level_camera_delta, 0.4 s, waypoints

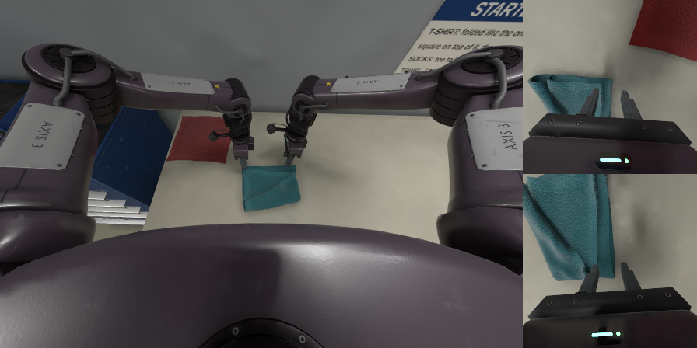R 102 592 365, -10 99 -13, -4 12 99, 40. L -68 596 360, 3 99 -12, -2 12 99, 40. Base. Head 0 63. Camera 657, 0 89 45, 100 0 0

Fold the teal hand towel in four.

R506513499 L504513512 B500500500 E500500
